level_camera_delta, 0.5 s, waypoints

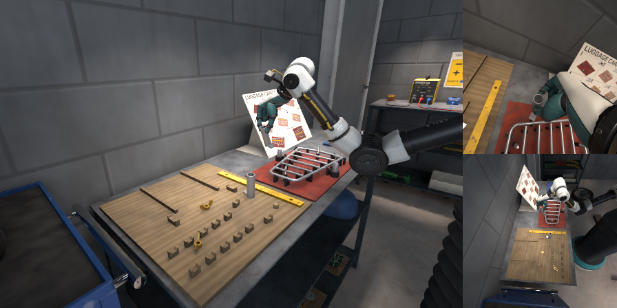R 110 217 812, -15 98 -9, -52 0 86, 10, tips 14 30 124, 15 65 125, 6 45 62, -10 43 56, -22 42 51. Base. Camera 393, -1 36 93, 100 2 0

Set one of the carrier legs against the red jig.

R579527606476439526490t501512496i502487497m500499501r500500500l500500500 B500500500
